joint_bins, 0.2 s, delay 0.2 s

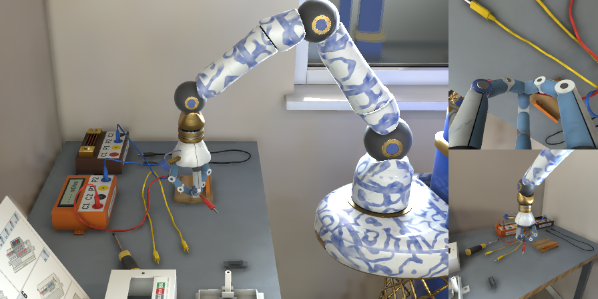R joints 16 28 7 101 -4 52 76, 517 -87 74, 0 0 -100, 11 -99 0, 0, tips 0 -4 133, 4 5 134, -10 7 132. Torso joints 455. Base. Camera 757 1198 833, -22 -87 -44, -97 24 1

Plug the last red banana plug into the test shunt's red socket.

129 136 127 127 128 122 126 0 128 128 128 128 128 128 128 128 128 128 128 128 128
